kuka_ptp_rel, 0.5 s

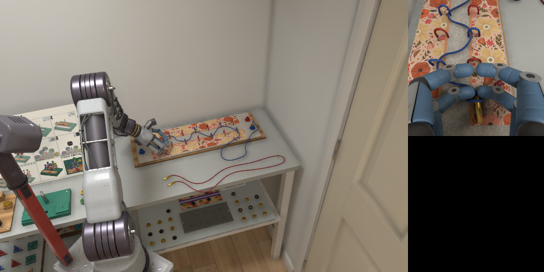R joints -40 43 105 114 -51 47, 841 227 38, 50 -50 -70, -70 -72 1, 2, tips 18 -10 129, 18 8 129, -18 9 129, -18 -9 129. Torso joints 376. Camera -12 -548 1082, 62 41 -66, 51 -86 -5

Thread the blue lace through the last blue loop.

PTP_REL {A1 -0.34, A2 -1.79, A3 -0.38, A4 1.82, A5 -1.07, A6 -2.44}
GRIP(15.6)
SET_index({index_x 0.0, index_y 0.9, index_z 0.2})
SET_middle({middle_x 0.0, middle_y 1.0, middle_z 0.3})
SET_ring({ring_x 0.0, ring_y -1.0, ring_z 0.2})
